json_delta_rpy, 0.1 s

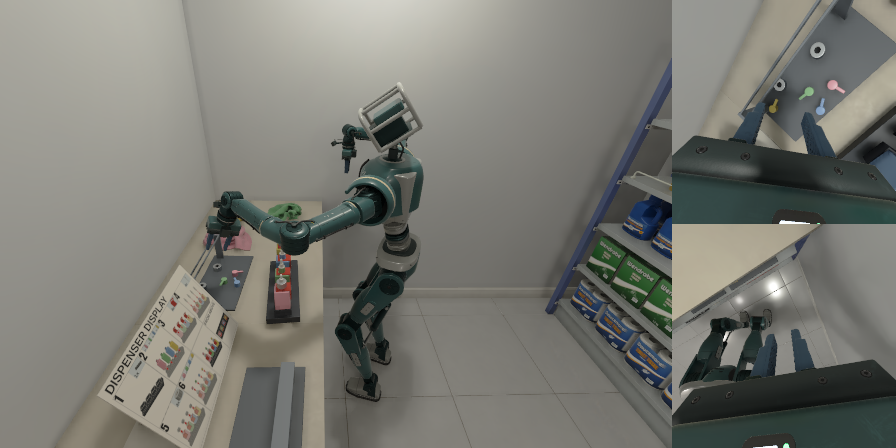R 332 -333 282, 0 0 -100, 18 -98 0, 22. L 552 455 204, 35 17 -92, -60 -72 -36, 52. Base. Camera -207 1205 883, 31 -81 -50, -93 -38 4

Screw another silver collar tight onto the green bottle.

{"left": {"position": {"x": 3.3, "y": 3.3, "z": -13.9}, "rotation": {"roll": -2.5, "pitch": -2.0, "yaw": 7.9}}}
